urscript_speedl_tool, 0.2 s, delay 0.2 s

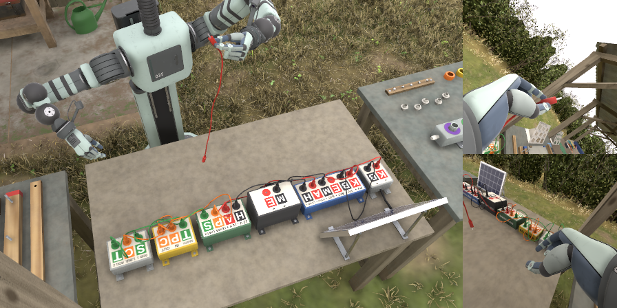R -445 983 720, 47 85 24, 45 0 -89, 14, tips 13 21 104, 13 58 105, 5 36 62, -9 33 56. L -37 572 758, -91 -30 -30, -31 0 95, 1, tips 12 -30 104, 13 -50 106, 5 -38 52, -8 -37 47. Base. Camera 1238, 0 81 58, 100 0 0

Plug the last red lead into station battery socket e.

speedl(in_tool([0.000, -0.001, -0.001, 0.00, 0.00, 0.00]), a=5) # right
rq_move(209) # right
set_thumb([0.000, 0.000, 0.000]) # right
set_index([0.000, 0.000, 0.000]) # right
set_middle([0.000, 0.000, 0.000]) # right
set_ring([0.000, 0.000, 0.000]) # right
speedl(in_tool([0.001, 0.002, 0.001, 0.00, 0.00, 0.00]), a=5) # left
rq_move(254) # left
set_thumb([0.000, 0.000, 0.000]) # left
set_index([0.000, 0.000, 0.000]) # left
set_middle([0.000, 0.000, 0.000]) # left
set_ring([0.000, 0.000, 0.000]) # left
set_base([0.005, 0.124, -0.28])
